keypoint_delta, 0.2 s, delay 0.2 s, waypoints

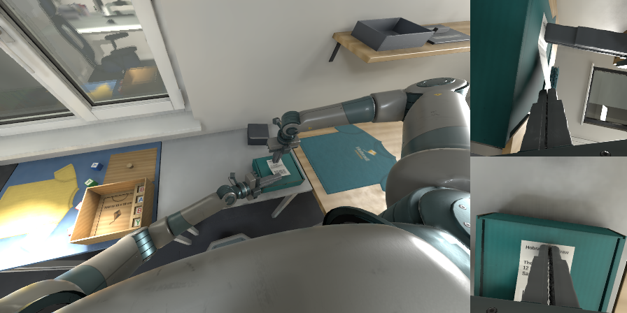R 203 665 423, -1 100 2, 98 0 21, 4. L 198 654 325, 90 14 40, 1 -95 32, 0. Base. Head -15 56. Camera 748, 0 83 56, 100 0 0

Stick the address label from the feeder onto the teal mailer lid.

R501503500495499499503499501 L500498499499490504499509497 B500500500 E498498
